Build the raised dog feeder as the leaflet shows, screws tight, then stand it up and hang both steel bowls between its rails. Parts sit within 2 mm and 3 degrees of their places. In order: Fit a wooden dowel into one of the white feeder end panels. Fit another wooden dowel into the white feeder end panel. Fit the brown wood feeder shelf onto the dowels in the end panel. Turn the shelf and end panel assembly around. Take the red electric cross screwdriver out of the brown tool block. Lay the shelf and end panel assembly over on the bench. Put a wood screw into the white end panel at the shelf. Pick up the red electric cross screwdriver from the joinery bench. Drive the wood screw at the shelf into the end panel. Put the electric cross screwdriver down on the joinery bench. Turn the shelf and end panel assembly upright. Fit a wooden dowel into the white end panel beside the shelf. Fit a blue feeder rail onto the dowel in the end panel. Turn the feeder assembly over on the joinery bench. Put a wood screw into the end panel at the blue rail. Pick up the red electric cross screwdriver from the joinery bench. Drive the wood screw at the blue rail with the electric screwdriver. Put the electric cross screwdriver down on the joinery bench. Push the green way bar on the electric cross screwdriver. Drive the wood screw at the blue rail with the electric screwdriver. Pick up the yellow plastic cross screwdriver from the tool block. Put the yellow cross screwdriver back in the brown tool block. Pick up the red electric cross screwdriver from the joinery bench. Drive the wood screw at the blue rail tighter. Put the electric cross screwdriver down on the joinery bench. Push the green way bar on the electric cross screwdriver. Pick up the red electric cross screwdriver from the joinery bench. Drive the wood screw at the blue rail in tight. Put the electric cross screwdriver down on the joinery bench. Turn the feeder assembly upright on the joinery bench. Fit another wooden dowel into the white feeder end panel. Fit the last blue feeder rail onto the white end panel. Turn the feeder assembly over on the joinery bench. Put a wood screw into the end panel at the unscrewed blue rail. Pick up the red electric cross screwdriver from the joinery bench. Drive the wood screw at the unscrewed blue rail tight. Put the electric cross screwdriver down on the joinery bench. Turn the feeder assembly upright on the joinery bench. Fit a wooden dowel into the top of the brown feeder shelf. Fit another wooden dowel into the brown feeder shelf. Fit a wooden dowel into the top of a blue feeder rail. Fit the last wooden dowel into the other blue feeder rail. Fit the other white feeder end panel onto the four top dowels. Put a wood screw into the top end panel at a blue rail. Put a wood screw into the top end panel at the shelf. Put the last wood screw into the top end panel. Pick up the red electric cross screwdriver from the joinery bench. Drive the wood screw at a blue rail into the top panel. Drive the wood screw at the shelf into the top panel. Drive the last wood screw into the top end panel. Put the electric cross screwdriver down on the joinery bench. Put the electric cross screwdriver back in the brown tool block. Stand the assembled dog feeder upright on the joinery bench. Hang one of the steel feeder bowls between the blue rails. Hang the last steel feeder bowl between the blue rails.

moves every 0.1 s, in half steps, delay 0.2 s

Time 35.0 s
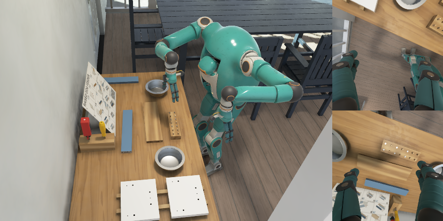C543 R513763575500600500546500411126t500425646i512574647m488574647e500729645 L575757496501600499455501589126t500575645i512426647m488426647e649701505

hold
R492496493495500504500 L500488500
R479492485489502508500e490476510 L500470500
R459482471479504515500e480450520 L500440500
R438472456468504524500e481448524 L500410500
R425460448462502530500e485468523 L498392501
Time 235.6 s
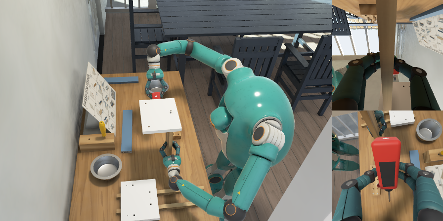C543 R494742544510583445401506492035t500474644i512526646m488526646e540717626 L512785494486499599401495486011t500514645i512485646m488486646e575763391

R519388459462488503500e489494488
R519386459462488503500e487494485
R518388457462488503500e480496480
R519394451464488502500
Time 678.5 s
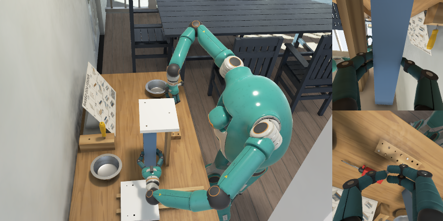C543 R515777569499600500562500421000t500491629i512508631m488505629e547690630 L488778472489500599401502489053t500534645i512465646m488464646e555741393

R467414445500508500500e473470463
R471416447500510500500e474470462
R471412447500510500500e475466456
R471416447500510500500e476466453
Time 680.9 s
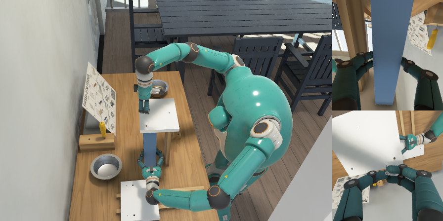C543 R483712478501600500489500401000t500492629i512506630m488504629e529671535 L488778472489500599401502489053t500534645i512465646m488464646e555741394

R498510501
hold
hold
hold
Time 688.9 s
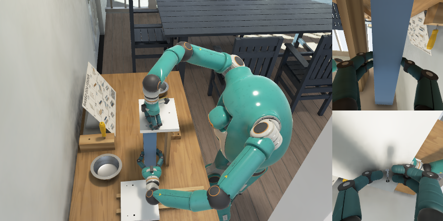C543 R490730476500600500551500414016t500483630i512516631m488516631e524675543 L488778472489500599401502489053t500534645i512465646m488464646e555741394

Rt500504500i500495500m500495500
Rt500503500i500495500m500495500
Rt500504500i500495500m500495500
Rt500504500i500495500m500495500
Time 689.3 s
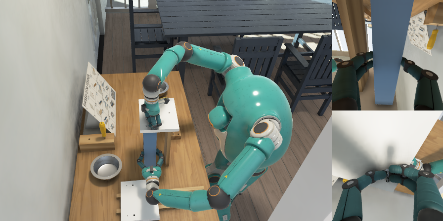C543 R490730476500600500551500414003t500489630i512509631m488510631e524675543 L488778472489500599401502489053t500534645i512465646m488464646e555741394

Rt500500499i500499499m500499499
Rt500501498i500498498m500499498
Rt500502497m500498498
Rt500504498i500497498
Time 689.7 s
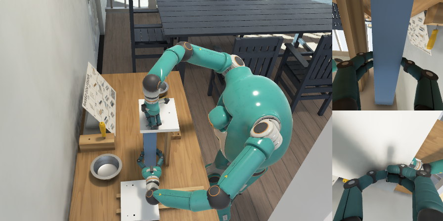C543 R490730476500600500551500414000t500490630i512507631m488507631e524675543 L488778472489500599401502489053t500534645i512465646m488464646e555741394

hold
Rt500503499
hold
hold
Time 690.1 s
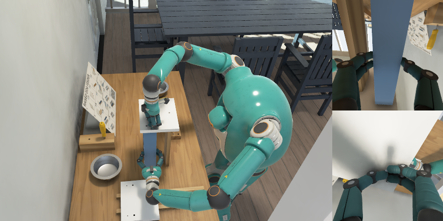C543 R490730476500600500551500414000t500491629i512507631m488506630e524675543 L488778472489500599401502489053t500534645i512465646m488464646e555741394

hold
R500498500
R500494500
R500490500
R499488498
R499486498
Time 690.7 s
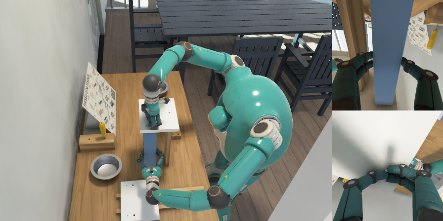C543 R490729476500600500551500414000t500491629i512507631m488506630e524675543 L488778472489500599401502489053t500534645i512465646m488464646e555741394

R500484500
R500482500
R498480501
R500480500
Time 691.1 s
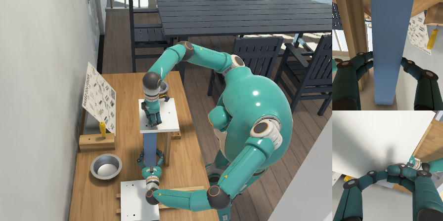C543 R490726476500600500551500414000t500492629i512507631m488506630e524674543 L488778472489500599401502489053t500534645i512465646m488464646e555741394

R499482498
R499486498
hold
R500498500
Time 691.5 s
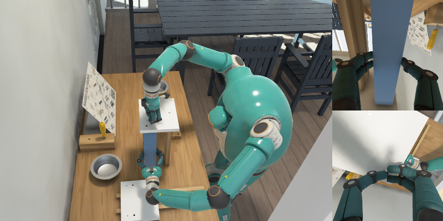C543 R490722476500600500551500414000t500492629i512507631m488506630e525673542 L488778472489500599401502489053t500534645i512465646m488464646e556741394

hold
Rt500502499i500496497
hold
hold
R501498502498496501500
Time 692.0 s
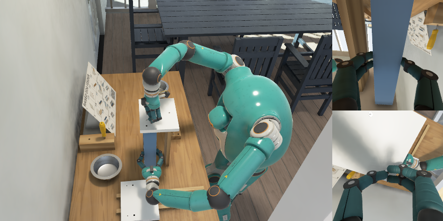C543 R490721476500600500551500414000t500491629i512507631m488506630e526672541 L488778472489500599401502489053t500534645i512465646m488464646e555741394

R504494505498488504500
R507490510496478505500
R512488513495470506500
R513484515493466508500
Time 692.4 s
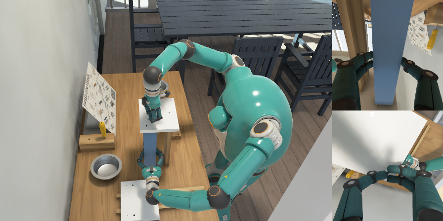C543 R490720476499600499554500416000t500491629i512507631m488506630e526671543 L488778472489500599401502489053t500534645i512465646m488464646e555741393

R515482514493466508500
R513484515493466508500
R513484515493464508500
R513484515493464508500
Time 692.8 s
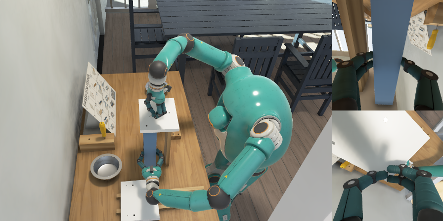C543 R493717479494600493572500431000t500491629i512507631m488506630e525668552 L488778472489500599401502489053t500534645i512465646m488464646e556741393

R513484515493464508500
R513484515495464506500
R513484515495466506500
R513484515493466508500
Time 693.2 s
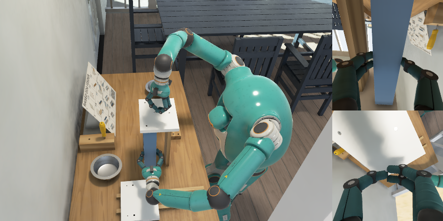C543 R496714482490599486588502453000t500491629i512507631m488506630e525667561 L488778472489500599401502489053t500534645i512465646m488464646e556741394

R513484515492464506500
R513484515493464508500e502500536
R512484513493466508500e504498536
R512484513493466508500
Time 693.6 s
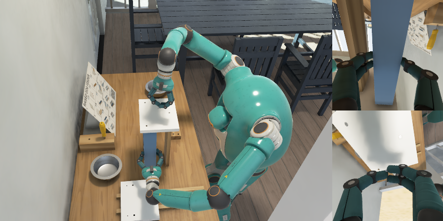C543 R499710485490597478597505477000t500491629i512507631m488506630e524667569 L488778472489500599401502489053t500534645i512465646m488464646e556741394

R513484515495464506500
R512484516493464508500
R513484515493464508500
R513484515493464508500
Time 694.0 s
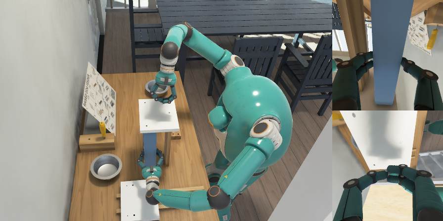C543 R502706488491595471599511503000t500491629i512507631m488506630e525667577 L488778472489500599401502489053t500534645i512465646m488464646e555741393

R511484515493466508500
R511484515493466508500
R512484513495466506500
R513486515495464506500t500501500i500495497
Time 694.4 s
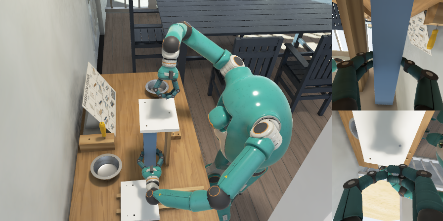C543 R505703492494593464594518529000t500491629i512507631m488506630e525670583 L488778472489500599401502489053t500534645i512465646m488464646e555741393

R513484515493464508500
R512484513493464508500
R512484513493464508500
R511484515493466508500
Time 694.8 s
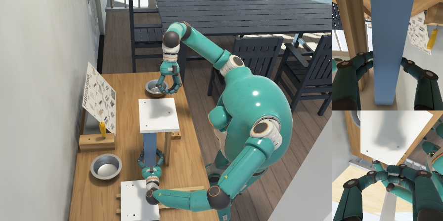C543 R508699495499591458580526554000t500491629i512507630m488506630e525673589 L488778472489500599401502489053t500534645i512465646m488464646e555741393

R511484515493466508500
R512484513493464508500
R512484513493464508500
R512484513495466506500
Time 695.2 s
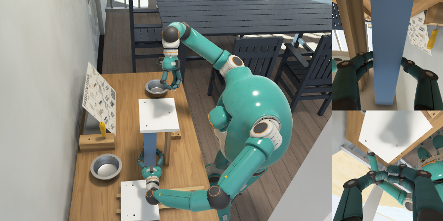C543 R511695498505589454564533569000t500491629i512506630m488506630e524675591 L488778472489500599401502489053t500534645i512465646m488464646e555741393

R511484515495466506500
R512484513493464508500
R512484513493464508500
R512484513493464508500
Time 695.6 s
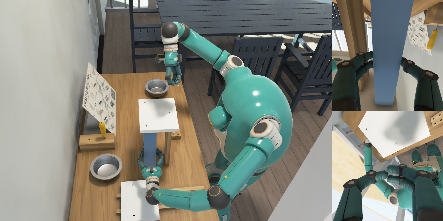C543 R514692501513587452542539582000t500491629i512506630m488506630e524677592 L488778472489500599401502489053t500534645i512465646m488464646e555741393

R511484512493466508500
R509488508494468509500
R504494505495470514500e499502498
R494502495494478522500
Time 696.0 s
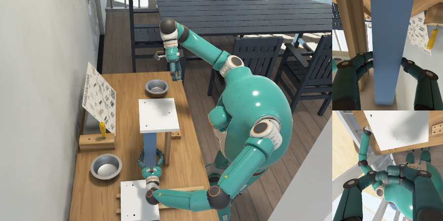C543 R517688504520585451517546587000t500491629i512506630m488506630e523679593 L488778472489500599401502489053t500534645i512465646m488464646e555741393

R485510483493484528500
R479518478492488530500
R477522475493492535500
R475522476492492536500
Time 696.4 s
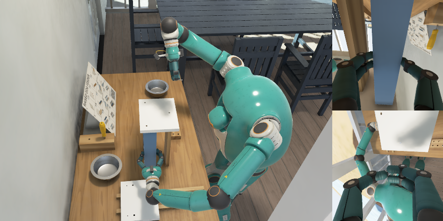C543 R516688503516586451494551586000t500491629i512506630m488506630e522680592 L488778472489500599401502489053t500534645i512465646m488464646e555741393

R475522476492492536500
R474522475493492535500
R474522475493492535500
R475522476490492534500
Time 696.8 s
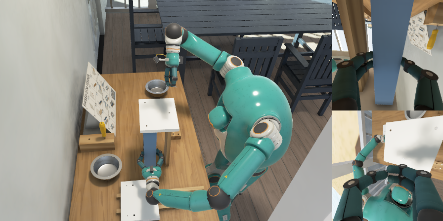C543 R510693497497584446475552582000t500491629i512506630m488506630e522682593 L488778472489500599401502489053t500534645i512465646m488464646e555741393

R475522476490492534500
R475524476492492536500
R474524475492492536500
R475524476493492535500e499514508
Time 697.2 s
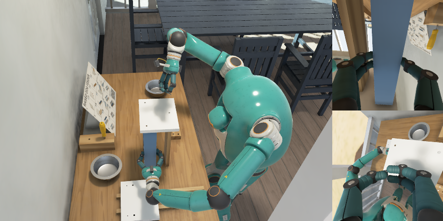C543 R504698491477577440455547576000t500491629i512506630m488506630e521686594 L488778472489500599401502489053t500534645i512465646m488464646e555741393

R475522476493492535500
R475522476492490536500
R474526475490490534500
R474524475490492534500
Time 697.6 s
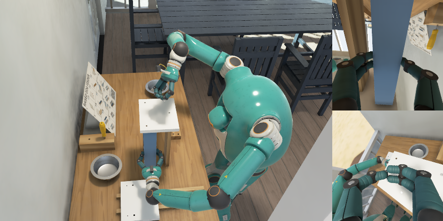C543 R499702486464567435441538571000t500491629i512506630m488506630e520688595 L488778472489500599401502489053t500534645i512465646m488464646e556741393

R474524475492492536500
R474524475493492535500
R475524476493492535500
R474524475492492536500
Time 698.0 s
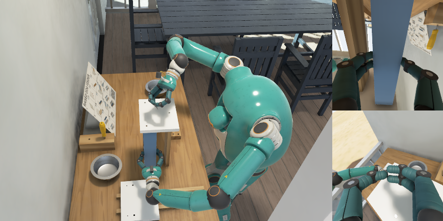C543 R493707481453551428428525565000t500491629i512506630m488506630e518695596 L488778472489500599401502489053t500534645i512465646m488464646e555741393

R474524475492490536500
R475526476492492533500
R477528482494494529500
R483530487495494521500
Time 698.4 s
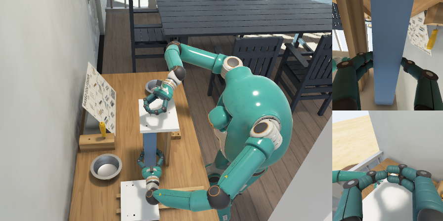C543 R487712475447534422419508559000t500491629i512506630m488506630e516705594 L488778472489500599401502489053t500534645i512465646m488464646e555741393

R491526492497496512500
R496518495
R499508498498500501500
hold
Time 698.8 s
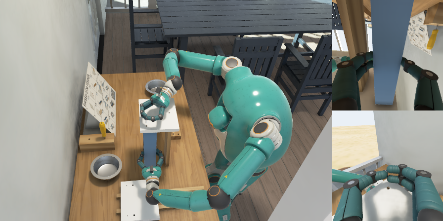C543 R484717472446522419417497555000t500491629i512506630m488506630e515715593 L488778472489500599401502489053t500534645i512465646m488464646e555741393

hold
hold
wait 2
R500504503
R502508506
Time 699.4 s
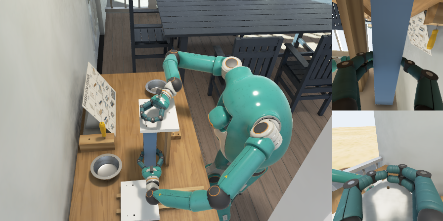C543 R484718472446521419417497555000t500491629i512506630m488506630e516717593 L488778472489500599401502489053t500534645i512465646m488464646e555741393

R502510509e503500510
R503512510
R504512509
R505508506
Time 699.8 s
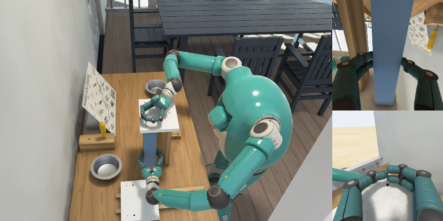C543 R484720473445521419417497555000t500491629i512506630m488506630e516717595 L488778472489500599401502489053t500534645i512465646m488464646e555741393

R500504503
R498502501
hold
hold
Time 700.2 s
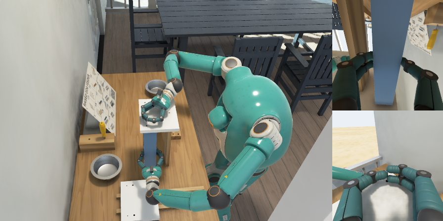C543 R485721474445521419417497555000t500491629i512506630m488506630e517719596 L488778472489500599401502489053t500534645i512465646m488464646e555741393

hold
R499502498
hold
R498504497
R498506497
R499506498
R500506500
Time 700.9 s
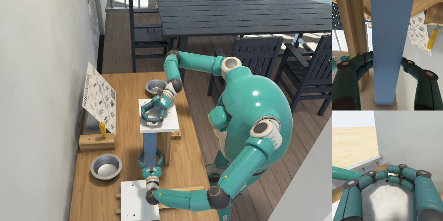C543 R484722474445521419417497555000t500491629i512506630m488506630e516719596 L488778472489500599401502489053t500534645i512465646m488464646e555741393

R502508499
R500508497
R499506498
R498506501
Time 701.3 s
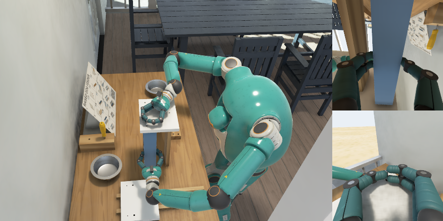C543 R484723474445521419417497555000t500491629i512506630m488506630e516720596 L488778472489500599401502489053t500534645i512465646m488464646e555741393

hold
hold
hold
Ri500497497m500499500
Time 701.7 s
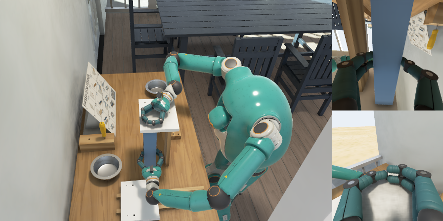C543 R484724474446521419417497555000t500491630i512506630m488506630e517721596 L488778472489500599401502489053t500534645i512465646m488464646e555741393

Ri500497498
hold
hold
R499502498
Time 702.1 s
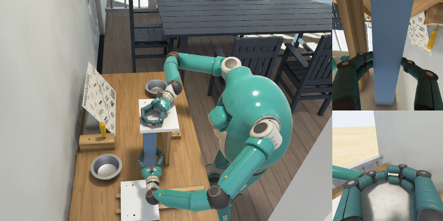C543 R484724474445521419417497555000t500491630i512506630m488506630e517721596 L488778472489500599401502489053t500534645i512465646m488464646e555741393

hold
R500504500
hold
R500502500
hold
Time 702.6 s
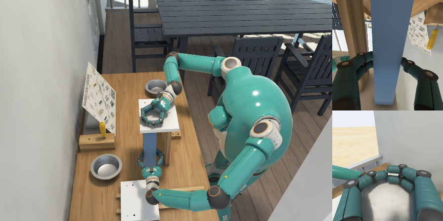C543 R484725474445521419417497555000t500491630i512506630m488506630e517721596 L488778472489500599401502489053t500534645i512465646m488464646e555741393

hold
Rt500501500i500499499m500499500
Rt500501500i500499500m500499500
Rt500498500i500502500m500502500
Rt500497500i500503500m500503500
Rt500495500i500504500m500505500
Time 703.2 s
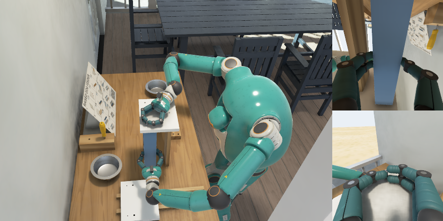C543 R484725474445521419417497555000t500491630i512507631m488506631e517722596 L488778472489500599401502489053t500534645i512465646m488464646e555741393

Rt500492500i500509500m500509500
Rt500492500i500510500m500510500
Rm500508500
hold
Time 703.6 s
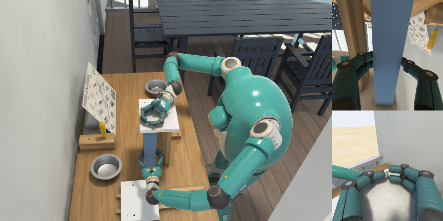C543 R484725474445521419417497555008t500486630i512511631m488511631e517722596 L488778472489500599401502489053t500534645i512465646m488464646e555741393

hold
hold
hold
hold
hold
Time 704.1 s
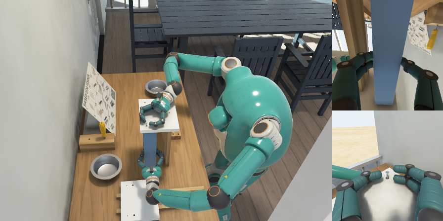C543 R484725474445521419417497555022t500480630i512519631m488519631e517722596 L488778472489500599401502489053t500534645i512465646m488464646e555741393

hold
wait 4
R500500503
R502498506
R507496510
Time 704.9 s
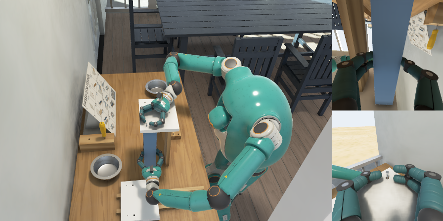C543 R484725474445521419417497555022t500480630i512519631m488519631e517722596 L488778472489500599401502489053t500534645i512465646m488464646e555741393

R511492515
R513486518
R511480519
R509478516
